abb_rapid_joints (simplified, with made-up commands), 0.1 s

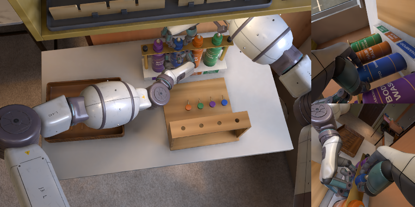R joints 97 30 -67 71 100 -76 -52, 836 -81 223, 0 -1 -100, 6 100 -1, 23, tips 21 36 153, 30 79 154, 6 80 154. L joints 109 28 -116 101 -24 -38 37, 832 -80 164, 96 0 -26, 0 100 0, 27, tips 22 -26 153, 22 -91 154, 8 -55 79. Torso joints 482. Base. Camera 263 77 1195, 33 -4 -94, -13 -99 0
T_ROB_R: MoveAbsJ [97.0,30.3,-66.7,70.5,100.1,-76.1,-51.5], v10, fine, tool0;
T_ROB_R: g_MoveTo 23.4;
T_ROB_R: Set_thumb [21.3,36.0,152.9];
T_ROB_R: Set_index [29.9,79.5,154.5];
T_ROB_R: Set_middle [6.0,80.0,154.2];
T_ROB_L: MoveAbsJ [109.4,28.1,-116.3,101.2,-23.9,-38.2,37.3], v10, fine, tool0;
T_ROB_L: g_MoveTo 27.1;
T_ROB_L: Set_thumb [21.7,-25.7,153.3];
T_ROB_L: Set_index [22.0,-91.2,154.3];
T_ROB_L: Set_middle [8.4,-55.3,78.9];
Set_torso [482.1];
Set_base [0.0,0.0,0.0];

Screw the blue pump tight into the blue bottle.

T_ROB_R: MoveAbsJ [96.9,35.4,-69.6,81.1,89.5,-64.5,-24.4], v500, fine, tool0;
T_ROB_R: g_MoveTo 8.7;
T_ROB_R: Set_thumb [25.3,71.0,138.9];
T_ROB_R: Set_index [29.0,55.6,145.5];
T_ROB_R: Set_middle [6.8,68.1,149.2];
T_ROB_L: MoveAbsJ [109.4,28.2,-116.2,101.2,-23.9,-38.2,37.4], v20, fine, tool0;
T_ROB_L: g_MoveTo 12.2;
T_ROB_L: Set_thumb [26.5,-62.6,143.0];
T_ROB_L: Set_index [27.8,-55.0,143.2];
T_ROB_L: Set_middle [8.5,-55.4,78.8];
Set_torso [481.3];
Set_base [0.0,-0.1,0.0];
